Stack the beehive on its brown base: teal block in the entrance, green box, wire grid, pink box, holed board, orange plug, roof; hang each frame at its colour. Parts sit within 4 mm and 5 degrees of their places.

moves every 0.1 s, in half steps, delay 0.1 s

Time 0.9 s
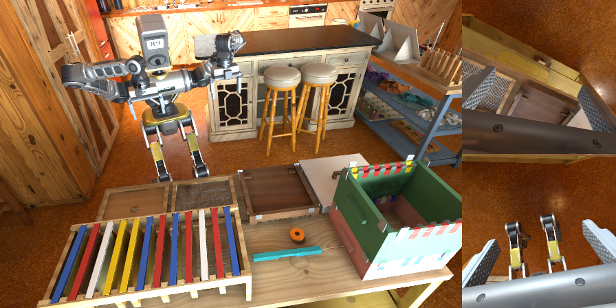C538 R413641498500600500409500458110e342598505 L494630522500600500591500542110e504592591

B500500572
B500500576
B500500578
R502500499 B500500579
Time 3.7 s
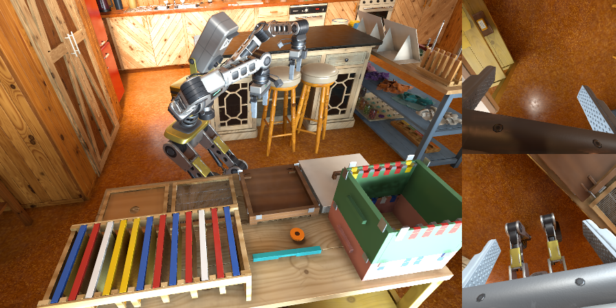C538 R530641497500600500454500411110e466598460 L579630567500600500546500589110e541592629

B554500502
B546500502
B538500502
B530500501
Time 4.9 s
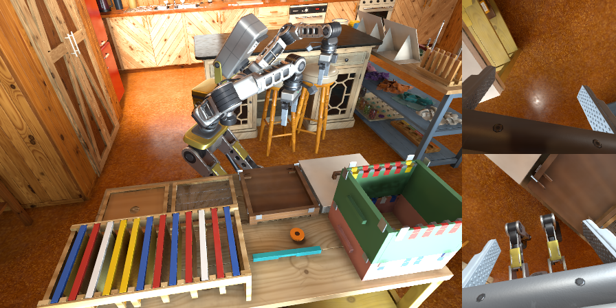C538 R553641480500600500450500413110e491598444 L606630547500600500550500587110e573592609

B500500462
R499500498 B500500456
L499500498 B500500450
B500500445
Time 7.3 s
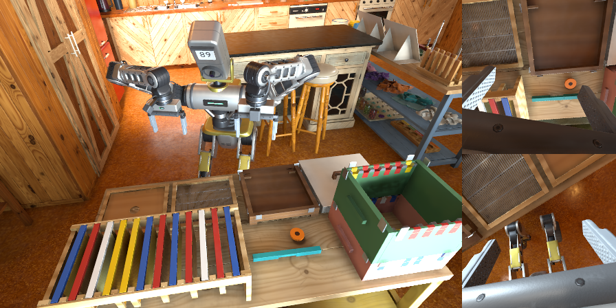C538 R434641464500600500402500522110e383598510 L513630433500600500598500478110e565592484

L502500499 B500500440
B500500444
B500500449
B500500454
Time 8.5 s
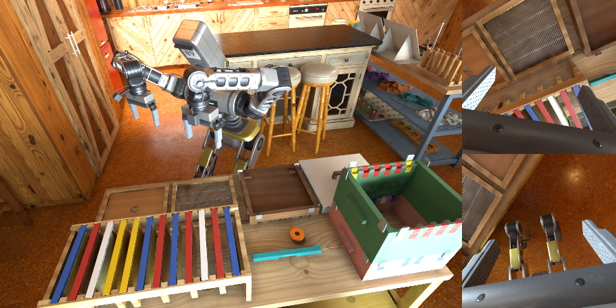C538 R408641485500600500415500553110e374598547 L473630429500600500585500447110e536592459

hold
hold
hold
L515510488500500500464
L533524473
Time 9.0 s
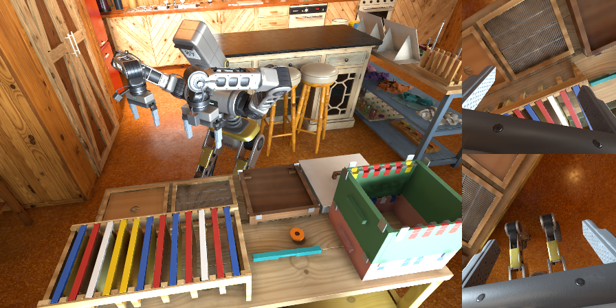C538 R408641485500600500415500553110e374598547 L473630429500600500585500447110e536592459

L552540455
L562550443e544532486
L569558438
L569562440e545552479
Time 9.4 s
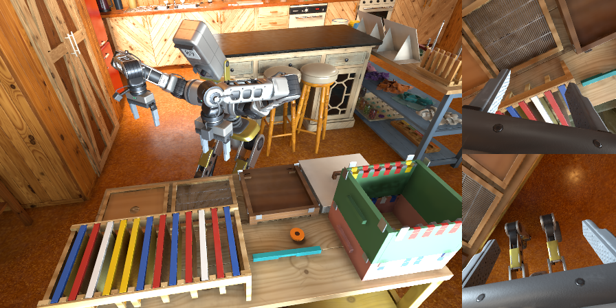C538 R408641484500600500415500553110e374598547 L485639419500600500585500447074e544597457

L569566440
L568566441
L566568441e533554486
L564570442
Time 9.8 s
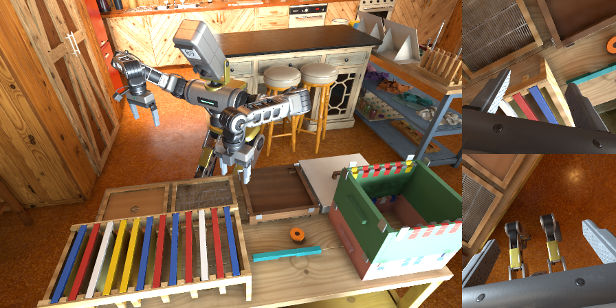C538 R408641485500600500415500553110e374598547 L500654406500600500585500447074e553608453

L565572444
L564572448e522550492
L565574452498502501500
L569576455
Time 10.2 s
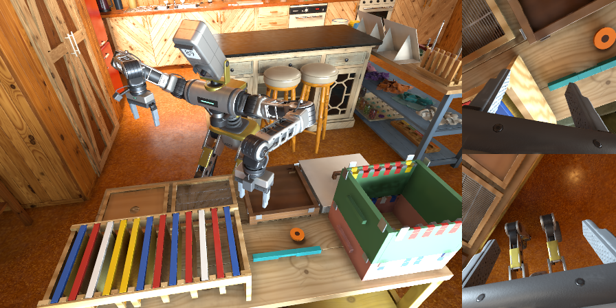C538 R408641485500600500415500553110e374598547 L514670395500600500585501447074e559620451

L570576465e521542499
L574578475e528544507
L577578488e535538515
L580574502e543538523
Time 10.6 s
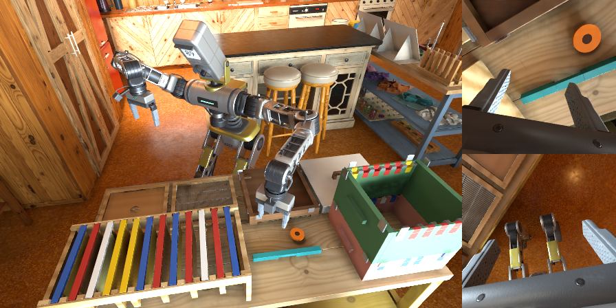C538 R408641484500600500415500553110e374598547 L530687388499600500584501446074e564629451

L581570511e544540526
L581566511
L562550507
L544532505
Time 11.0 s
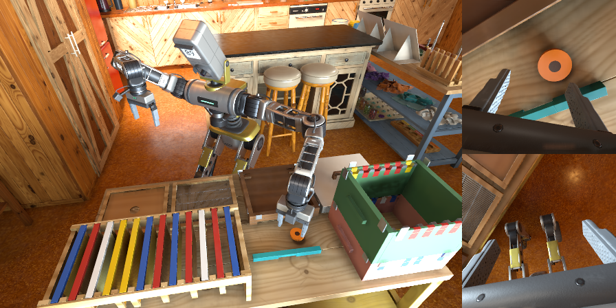C538 R408641484500600500415500553110e374598547 L548702390499600500584500446074e573637456

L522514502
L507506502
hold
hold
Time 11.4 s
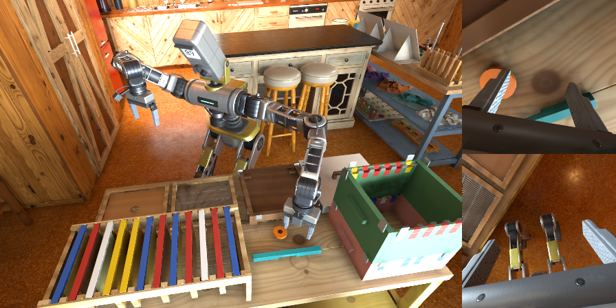C538 R408641485500600500415500553110e374598547 L552705390499600500584500446074e575639458

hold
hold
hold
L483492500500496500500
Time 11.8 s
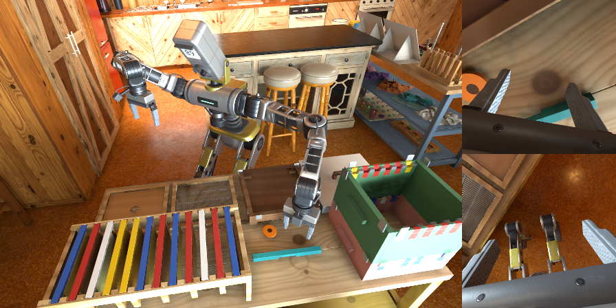C538 R408641485500600500415500553110e374598547 L552705391499600500584500446074e575639458

L464486501500490500500
L444486504500478500500
L432490506500470500500
L428498512500466500500
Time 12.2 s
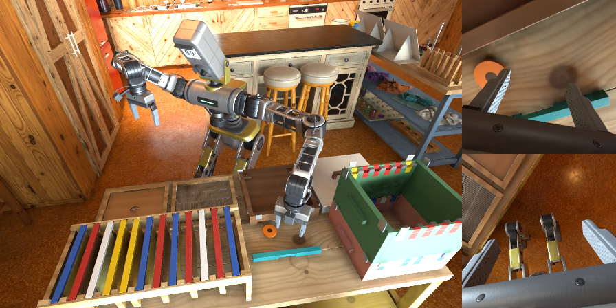C538 R408641485500600500415500553110e374598547 L543702391499600499590500457074e573638457

L432506517500466500500
L444510516500476500500
L460510513500486500500
L479506508
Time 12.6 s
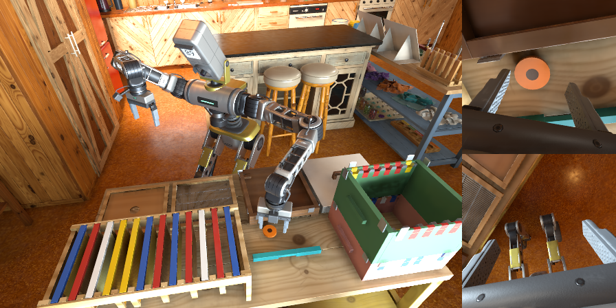C538 R408641485500600500415500553110e374598547 L529704394500600499597500476074e569637454

hold
L500500500
hold
L500502500
L502510499500498500500
L503520501
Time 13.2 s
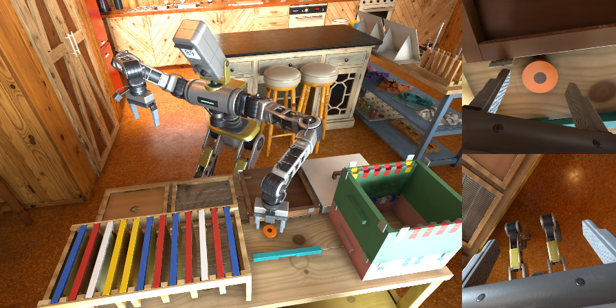C538 R408641485500600500415500553110e374598547 L528704394500600499597500477074e568637453

L503524501
L502522499e494498496
L500512500
hold
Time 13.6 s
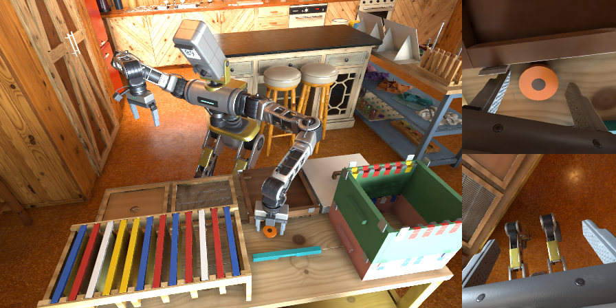C538 R408641485500600500415500553110e374598547 L528709395500600500598500478074e568638453

L500500500
L499500498500500500460
L500500500500500500460
L500500500500500500460
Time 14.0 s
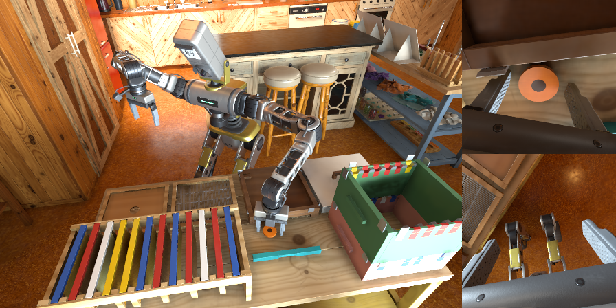C538 R408641484500600500415500553110e374598547 L528709394500600499598500478049e568637453

L500500500500500500490
L500500500500502500490
L500494500500500500490
L500486500
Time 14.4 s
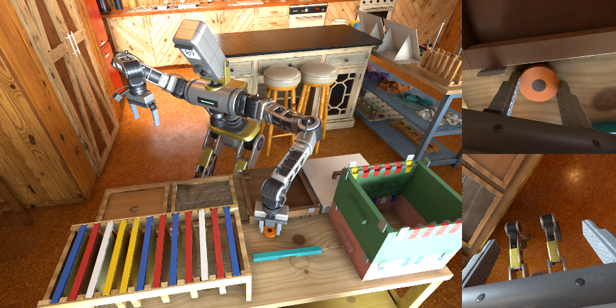C538 R408641484500600500415500553110e374598547 L528709395500600499598500478048e568637453

L500472500
L500466500
L500476500
hold
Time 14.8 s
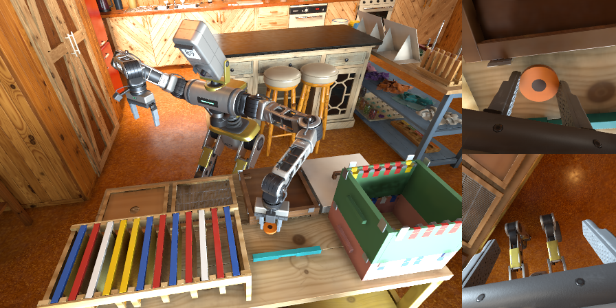C538 R408641485500600500415500553110e374598547 L528703394500600499598500478048e569636453

hold
hold
L500480504
L498456507
L496430512
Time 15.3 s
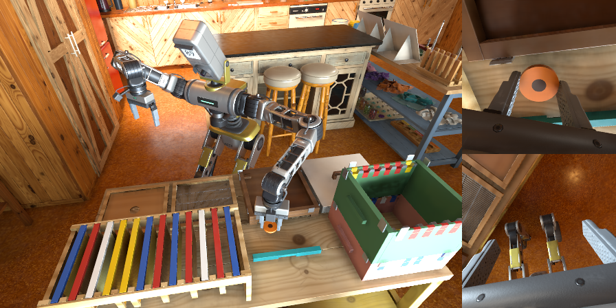C538 R408641484500600500415500553110e374598547 L528700395500600499598500478048e569636454

L496410517
L494398519
L494396519e500474504
L495398521e497472503
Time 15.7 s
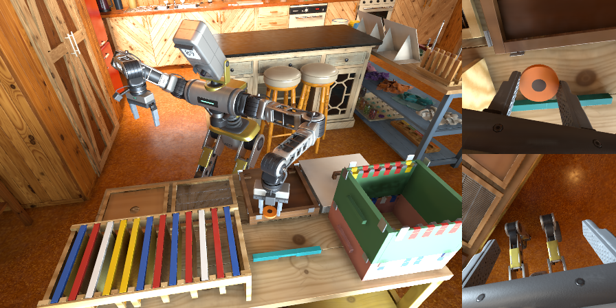C538 R408641485500600500415500553110e374598547 L527683398500600499598500478048e571633456

L493398526e494470502
L492400531e495470504
L490404536
L488426543
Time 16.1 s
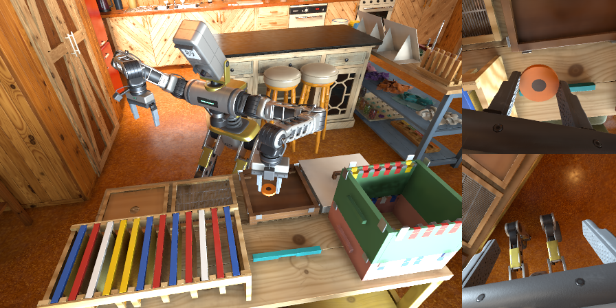C538 R408641485500600500415500553110e374598547 L525661404500600499598500478048e570627457

L486458548
L486510548
L488556547
L492586541
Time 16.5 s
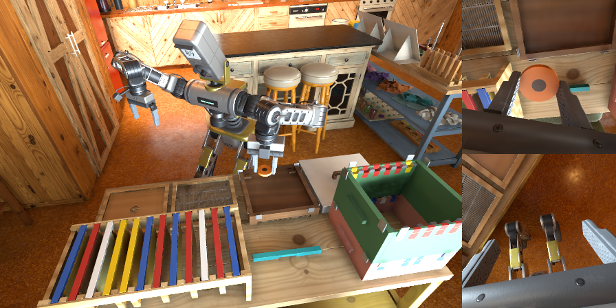C538 R408641485500600500415500553110e374598547 L522652414500600499598500478048e572626458

L499596537
L511598534
L526594535
L549580533
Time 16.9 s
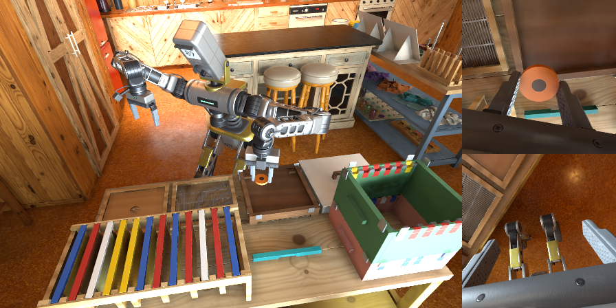C538 R408641484500600500415500553110e374598547 L522672422500600499598500478048e579636463

L571564529
L587540523e540566568
L599520519e535566572
L602504511e526544565
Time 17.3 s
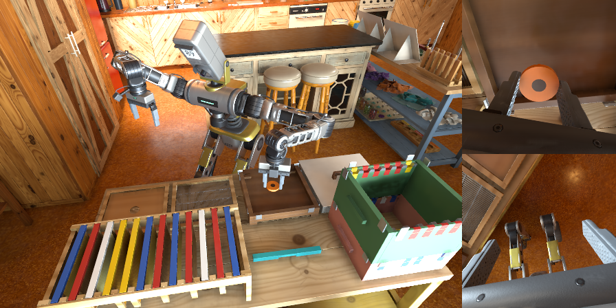C538 R408641485500600500415500553110e374598547 L536686429500600499598500478048e588649476

L607496507e526514565
L606496505e522498560
L606502505e520490559
L606510505e519476557
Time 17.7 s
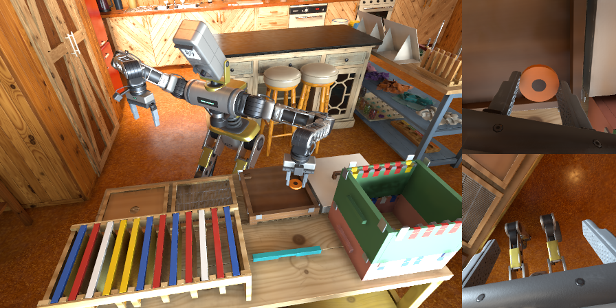C538 R408641485500600500415500553110e374598547 L559686431499600499598500478048e594655490

L605516506500500500500e516468556
L603520507e512468549
L602524505e508476538
L599530504
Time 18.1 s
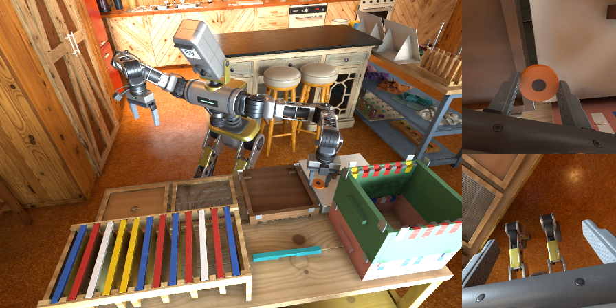C538 R408641484500600500415500553110e374598547 L582689433499600500598501478048e597649502

L591532504
L570530504
L546522504
L524510502
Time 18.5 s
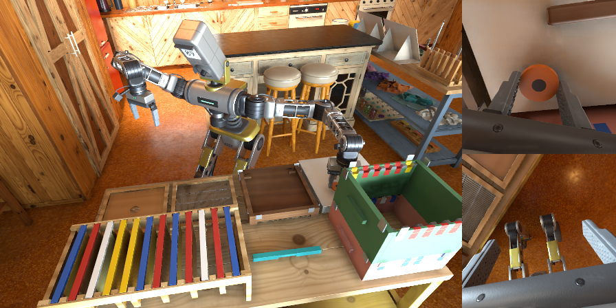C538 R408641485500600500415500553110e374598547 L601696434499600500598501478048e597647506

hold
hold
hold
hold
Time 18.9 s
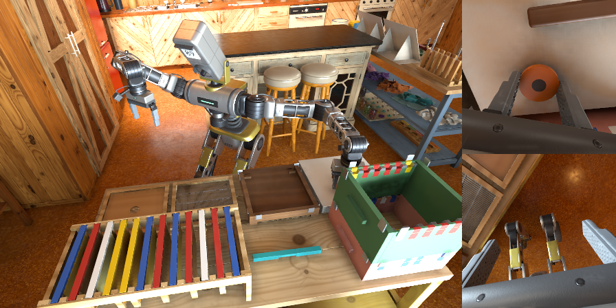C538 R408641485500600500415500553110e374598547 L604697435500600499598500478048e597647506

L497504499
L497510499
L499512498
L500512500500500500518
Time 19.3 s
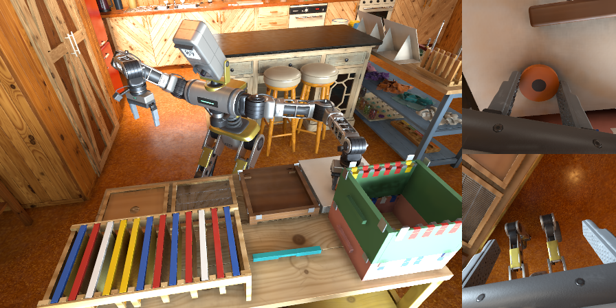C538 R408641485500600500415500553110e374598547 L604699434500600500598500478048e597648506

hold
hold
hold
L500498500
L500482500
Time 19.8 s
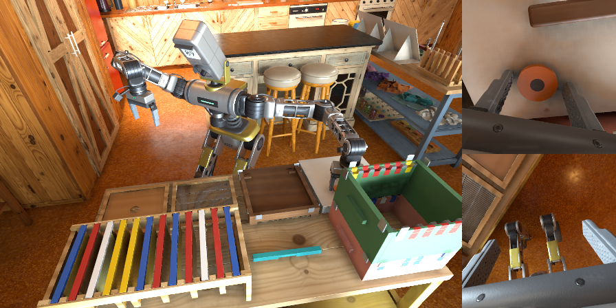C538 R408641485500600500415500553110e374598547 L604700434500600500598500478066e597648506

L496460500500502500500
L474440499500508500500e500496494
L452432498500516500500e500484496
L431442498500524500500e502472493
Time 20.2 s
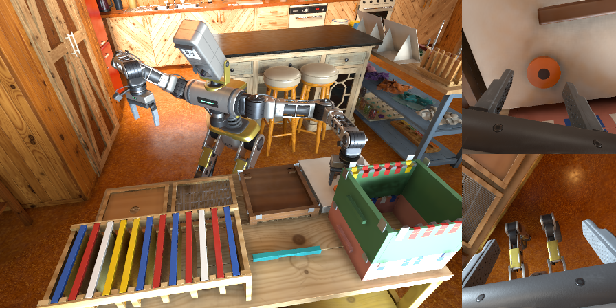C538 R408641485500600500415500553110e374598547 L600690434500600499597500474066e597647506

Re500500500 L416458497500532500472e498466490
L409474491500534500500
L411484484500536500500
L414494470500536500500
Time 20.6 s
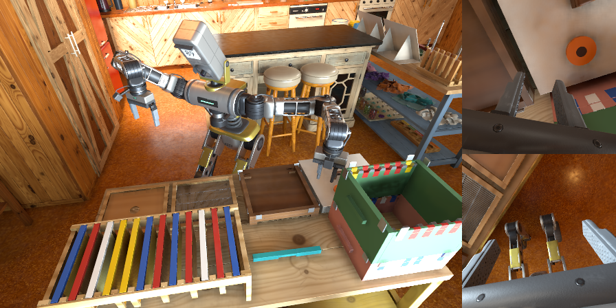C538 R408641485500600500415500553110e374598547 L582682433500600499588500452038e597641503

L419500455500536500500
L427508442501536502500
L439514433501536502500
L447518426500536500500
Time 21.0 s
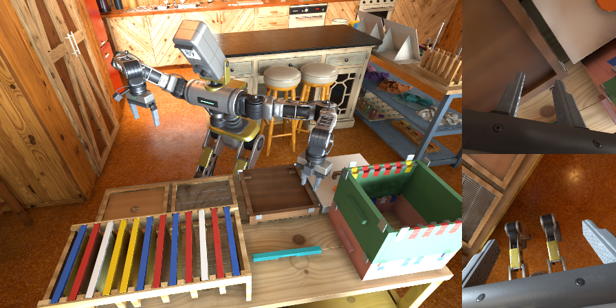C538 R408641485500600500415500553110e374598547 L564683420499600500569500428038e593641485

L454520421500534500500
L457524420500534500500
L459526419498536501500
L460530421497536499500
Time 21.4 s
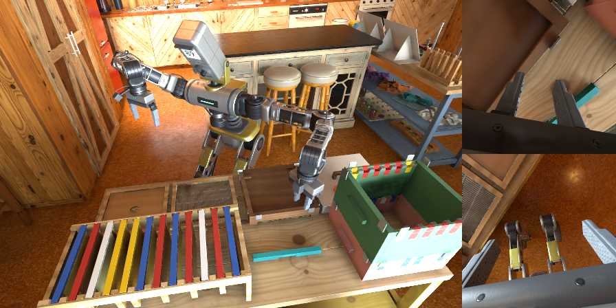C538 R408641485500600500415500553110e374598547 L556687405499600500550501414038e586642472

L460532421499536498500
L460534421500536500500
L463538422498534501500e430510438
L463542422497530499500e421508444
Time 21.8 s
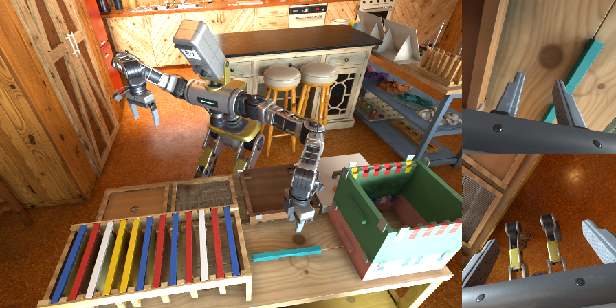C538 R408641484500600500415500553110e374598547 L547694387499600501525501403038e573645456

L464540426497524499500e413508445
L472534442
L483522459497504499500
L492510479
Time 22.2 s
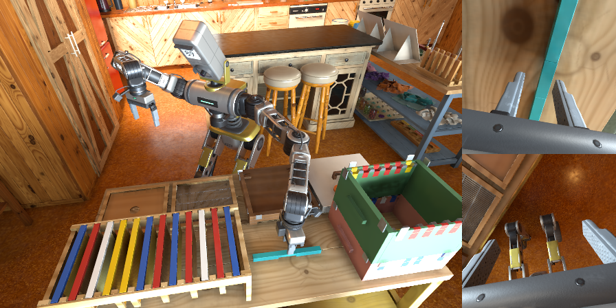C538 R408641484500600500415500553110e374598547 L540703373500600500511500401038e552647443

hold
hold
hold
hold
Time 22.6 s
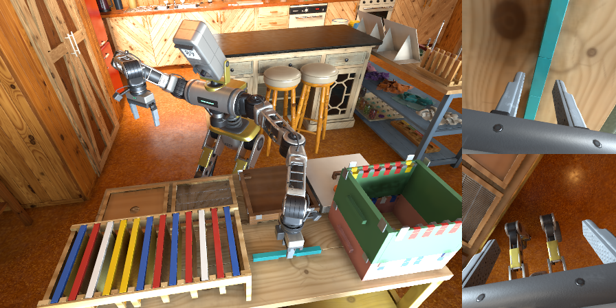C538 R408641485500600500415500553110e374598547 L539703372500600500511500401038e551647443

L499514498
L499528498
L500532500
L500528500
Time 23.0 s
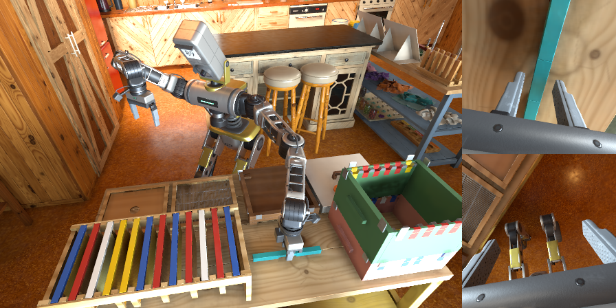C538 R408641484500600500415500553110e374598547 L539707371500600500511500401038e551649443

L500518500
hold
hold
L500498500500500500462
hold
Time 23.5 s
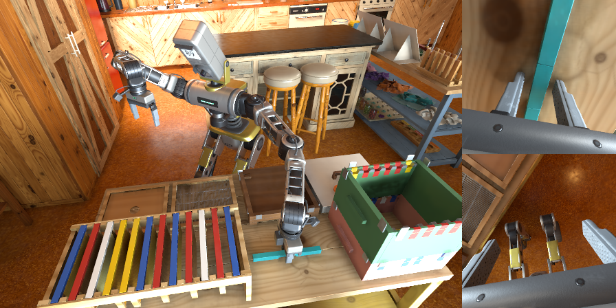C538 R408641485500600500415500553110e374598547 L539710371500600500511500401038e550650443

hold
hold
hold
L500494500
L500486500
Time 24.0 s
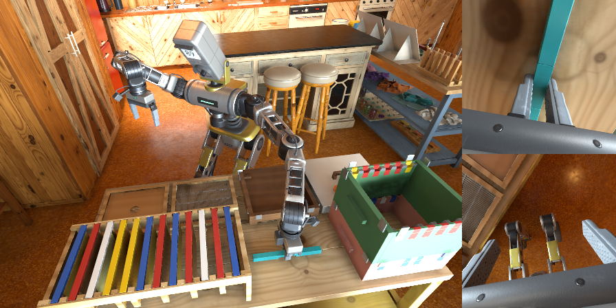C538 R408641484500600500415500553110e374598547 L539710371500600500511500401017e550650443

L500472500
L500466500
L500476500
hold
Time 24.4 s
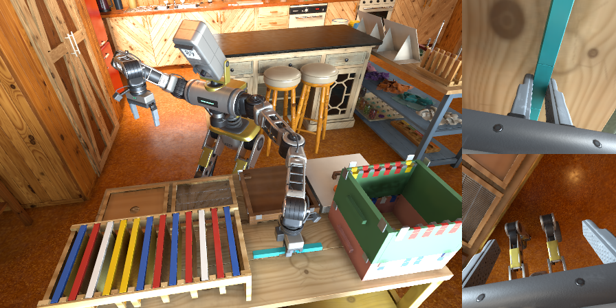C538 R408641485500600500415500553110e374598547 L539704371500600500511500401017e551648443

hold
hold
L500484500
L500466500
L500448500
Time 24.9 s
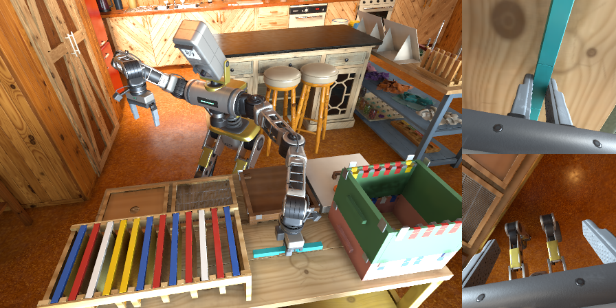C538 R408641484500600500415500553110e374598547 L539703371500600500511500401017e551647443

L501440502
L501448502
L500462500
L499480498
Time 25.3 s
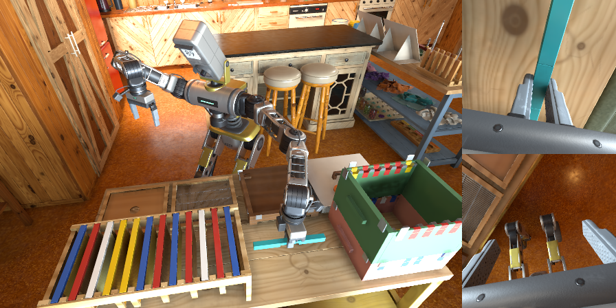C538 R408641485500600500415500553110e374598547 L540691372500600500511500401017e551643443

L500494500
hold
hold
hold
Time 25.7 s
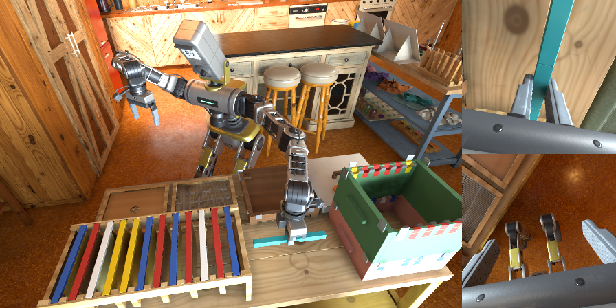C538 R408641485500600500415500553110e374598547 L539689372500600500511500401017e550642443

R500494500e500494500 L500494500e500490500
R500484500e500484500 L500484500e500480500
R500474500e500472500 L500472500e500470500
R500464500e500464500 L500464500e500462500
